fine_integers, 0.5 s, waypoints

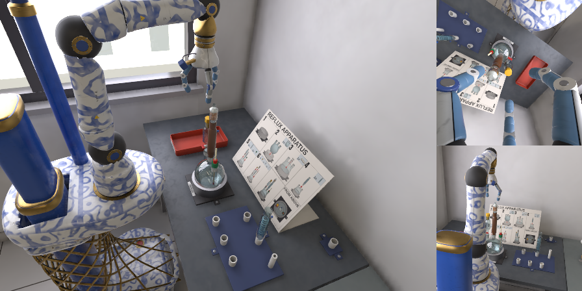R 383 35 452, -1 0 -100, -1 100 0, 84, tips 0 -55 147, 41 24 147, -41 24 147. Camera 138 -691 881, 30 69 -65, 94 -35 7
38300,3530,45202,168,-31326,-34,8366,0,-5537,14676,4075,2356,14683,-4074,2356,14684

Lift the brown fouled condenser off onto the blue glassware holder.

41277,91,36070,176,-31491,12,5230,0,-3569,14677,2779,1626,14692,-2782,1626,14693
